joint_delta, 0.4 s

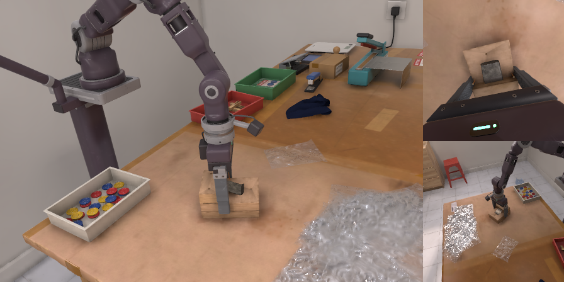R joints 14 63 17 93 -33 29 -7, 563 -71 33, 0 0 -100, 51 -86 0, 98. Camera 982 -609 529, -56 68 -46, 80 59 -11

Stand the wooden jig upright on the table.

R491509528434509563495490
